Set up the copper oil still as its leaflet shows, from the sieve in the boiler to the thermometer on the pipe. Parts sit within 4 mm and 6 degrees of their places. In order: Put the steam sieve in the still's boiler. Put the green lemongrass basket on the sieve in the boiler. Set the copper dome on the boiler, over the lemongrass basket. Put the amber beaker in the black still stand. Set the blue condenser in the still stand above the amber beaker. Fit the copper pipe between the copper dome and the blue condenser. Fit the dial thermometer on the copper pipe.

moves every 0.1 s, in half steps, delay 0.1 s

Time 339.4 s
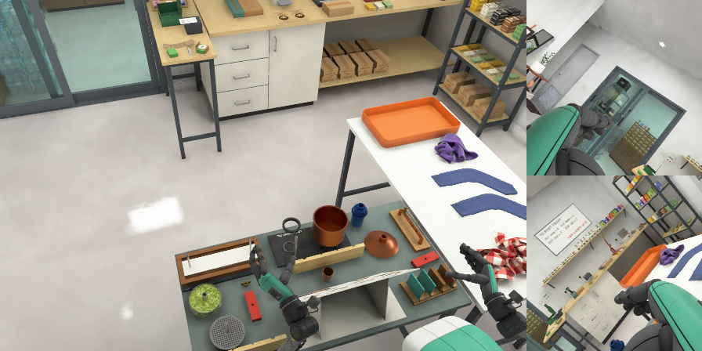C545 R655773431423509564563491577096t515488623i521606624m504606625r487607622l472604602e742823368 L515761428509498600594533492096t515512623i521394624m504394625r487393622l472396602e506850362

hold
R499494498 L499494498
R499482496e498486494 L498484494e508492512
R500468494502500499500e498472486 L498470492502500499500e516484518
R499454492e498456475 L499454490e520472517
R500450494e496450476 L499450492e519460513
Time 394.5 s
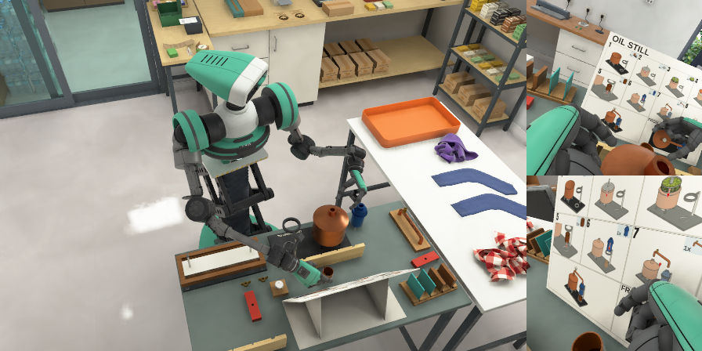C545 R563846466554572543562501422049t515503624i515590626m507544574r490541566l479539559e449802507 L594815531440556443431500572039t515491625i515417626m506457571r490460561l478460555e557831632

L565506540510482491500l500501504
L548506526505490496500m500500501r500500502l500500502
L526504515
hold
hold
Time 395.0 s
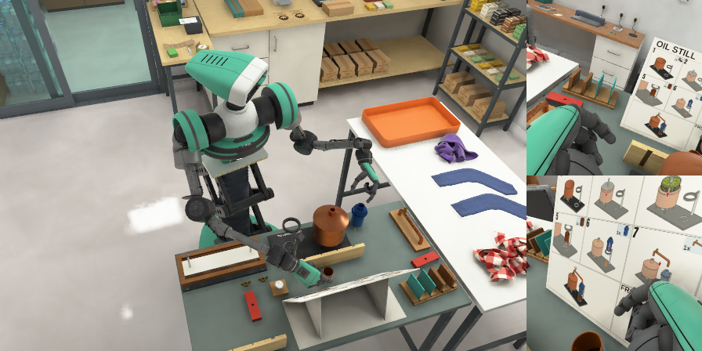C545 R563846466554572543562501422049t515503624i515590626m507544574r490541566l479539559e449802507 L607817539449562440423500564040t515491625i515415626m506457574r490460566l478461560e559829635

hold
hold
L500500500
L499500498
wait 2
L500500500
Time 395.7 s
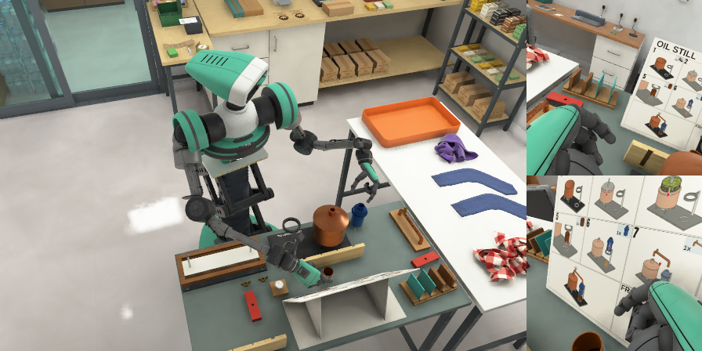C545 R563846466554572543562501422049t515503624i515590626m507544574r490541566l479539559e449802507 L607817539450562440423500564040t515491625i515415626m506457574r490460566l478461560e559830635

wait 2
R511512509t500507501i500496500
R524524517
R528530522i500496500
R524526517i500496500
R519522513t500502500i500496500
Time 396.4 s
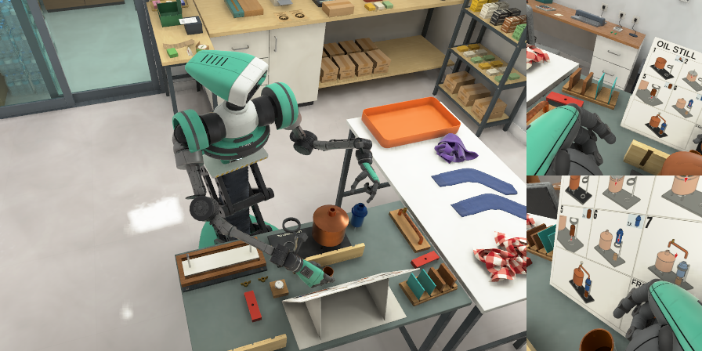C545 R567851469554572543562501422040t515509625i515585626m507544574r490541566l479539559e454803509 L607817539450562440423500564040t515491625i515415626m506457574r490460566l478461560e559830635

R516518512i500496500
R509512508i500496500
Rt500502500i500495500
Ri500495500
Rt500502500i500495500
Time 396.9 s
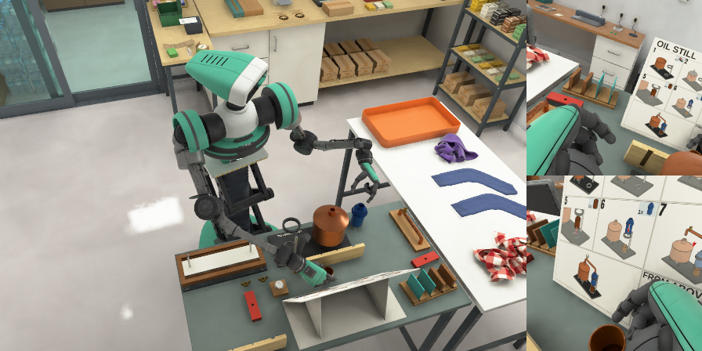C545 R570854471554572543562501422035t515512625i515579626m507544574r490541566l479539559e456804511 L607817539450562440423500564040t515491625i515415626m506457574r490460566l478461560e559830635

Rt500503500i500495500
Rt500503500i500494500
Rt500504500i500494500
Rt500505500i500494500
Rt500505500i500494500
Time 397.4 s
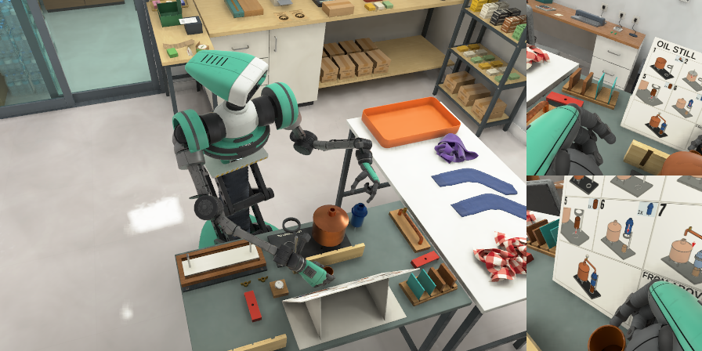C545 R570854471554572543562501422026t515516625i515571626m507544574r490541566l479539559e456804511 L607817539450562440423500564040t515491625i515415626m506457574r490460566l478461560e559830635

Rt500503499i500496499
Rt501507499i501493498m500500498r500500498l500500499
Rt501512498i502489497m500500497r500500497l501500497
Rt501513498i502488497m500500497
R500492500t501514498i501488497m500500497r500500497l501501497
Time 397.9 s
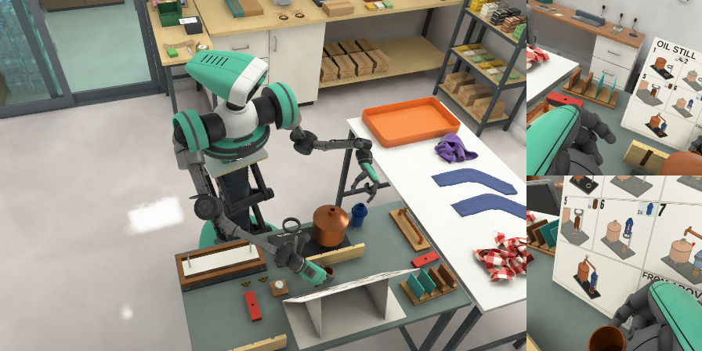C545 R569854471554572543562501422024t515517625i516569625m507544572r490541564l479539558e456804511 L607817539450562440423500564040t515491625i515415626m506457574r490460566l478461560e559830635

R498478501501502497500m500500497r500500497l501501497
R492464496500508500500m500500497r500500497
R481456493500518500500m500500497r500500497l500500498e455496483
R463448491500530500500e433500482
R446438490502540499500m500500497r500501497l500500498e420508488
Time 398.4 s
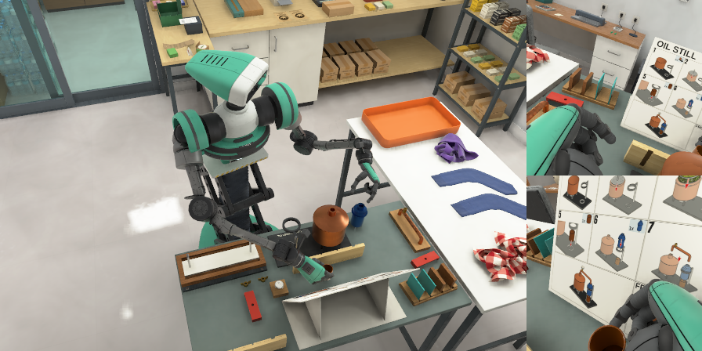C545 R567847470557572539555500417024t515517624i515569625m507544567r490540560l479540554e451803508 L607817539449562440423500564040t515491625i515415626m506457574r490460566l478461560e559829635

R432430486502550499500
R419426484502556499500m500500497l500501498
R408430490500560500500r499501498
R402438496500560500500
R403454506500556500500m500501499r499501499l500501500e436486495
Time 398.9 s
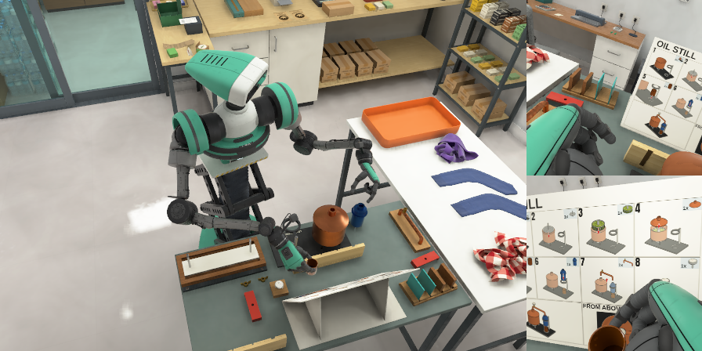C545 R546828466569572506509500400024t515517624i515569625m507544564r490542556l479541551e429807508 L607817539449562440423500564040t515491625i515415626m506457574r490460566l478461560e559829635

R413472517500548500500e435424462
R421488528500544500500e448380443
R426506538503544501500e473372448
R430520550503546503500e502398461
R440530570503550503500e536436474
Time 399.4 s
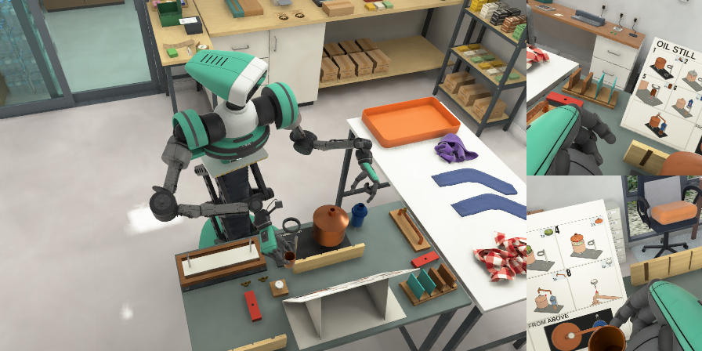C545 R528825471568571481473500404025t515517624i515569625m507545563r490542556l478541551e418789500 L606817539450562440423500564040t515491625i515415626m506457574r490460566l478461560e559829635

R452540585501550504500e563482486
R473544599501538502500e573504493
R487550605501522502500e579510498
R506550605e588502499
R518550603e602496505
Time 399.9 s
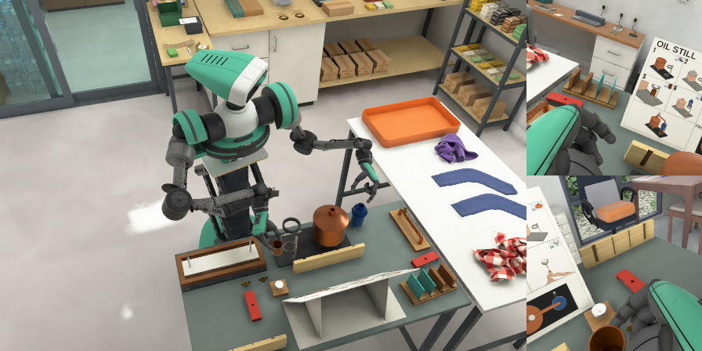C545 R519835493559571462445501417024t515517624i515569625m507545563r490542556l478541551e431783497 L607817539450562440423500564040t515491625i515415626m506457574r490460566l478461560e559829635

R533542588e609492511
R541536569e602490518
R544528540e584488519
R543518516e564482517
R537514497e546478513
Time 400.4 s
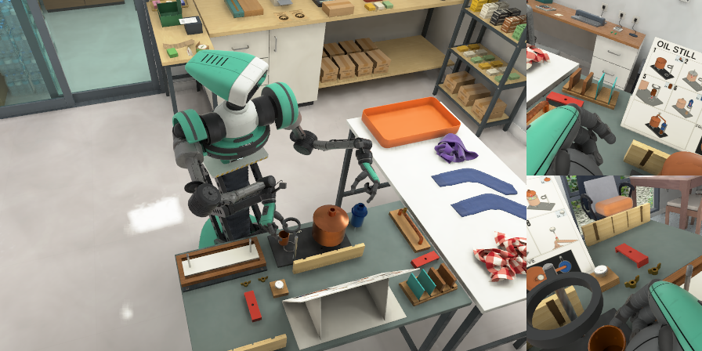C545 R528845510558571462445500417024t515517624i515569625m507545563r490542556l478541551e455781500 L607817539450562440423500564040t515491625i515415626m506457574r490460566l478461560e559829635

R531510486e530484507
R519506488
R508502493
hold
hold
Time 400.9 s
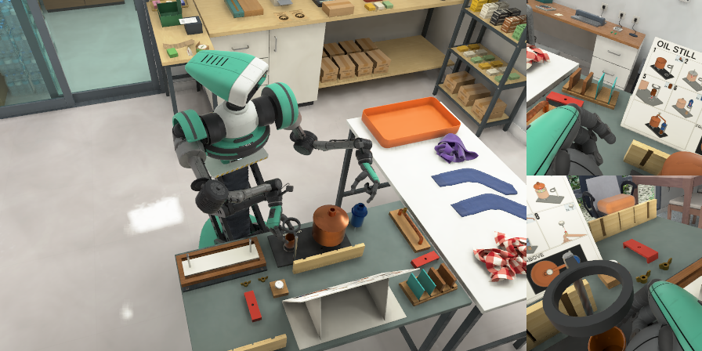C545 R534847508558572462445501417024t515517624i515569625m507545563r490542556l478541551e462778502 L607817539450562440423500564040t515491625i515415626m506457574r490460566l478461560e559830635

hold
R497502499
R496506499
R493508498
R495508497
R499508498499500504500
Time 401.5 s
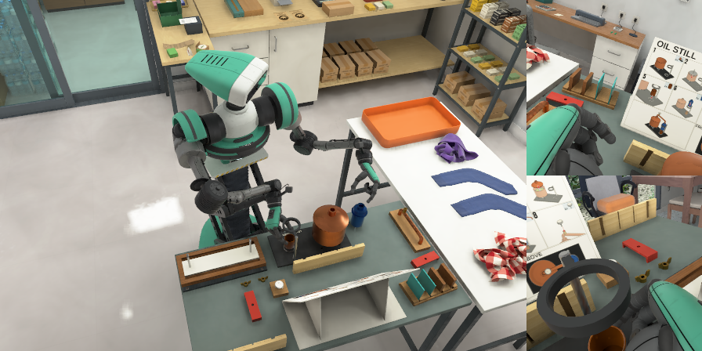C545 R533848508558572462445501417024t515517624i515569625m507545563r490542556l478541551e461779502 L607817539450562440423500564040t515491625i515415626m506457574r490460566l478461560e559830635

R504508501501500508500
R506508500501500510500
R506506500501500510500
R503504501
hold
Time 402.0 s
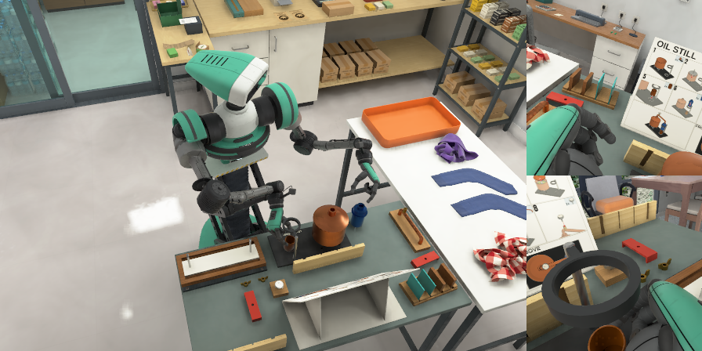C545 R534850508553576462445497417024t515517624i515569625m507545563r490542556l478541551e463779503 L607817539450562440423500564040t515491625i515415626m506457574r490460566l478461560e559830635

hold
R498500501499500496500
R496496501499500492500
R496498501500500487500
R496500501500500485500
R498502501
